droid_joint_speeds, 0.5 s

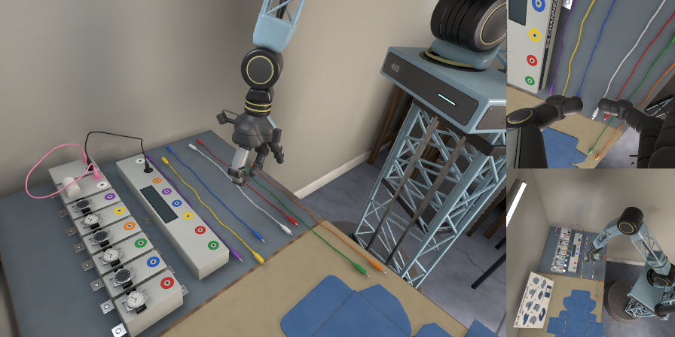R joints -6 44 1 122 30 12 109, 602 96 128, 5 12 -99, -67 -73 -13, 21, tips 0 -23 158, 30 125 157, 0 21 160, -30 124 157. Torso joints 693. Base. Camera 756 662 612, -22 -76 -61, -97 21 9

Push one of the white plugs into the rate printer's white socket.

[0.14, 0.28, 0.14, -0.16, 0.22, 0.66, 0.31, 0.86, 0.000, 0.000, 0.000, 0.000, 0.000, 0.000, 0.000, 0.000, 0.000, 0.000, 0.000, 0.000, 0.000, 0.000, 0.000, 0.000]
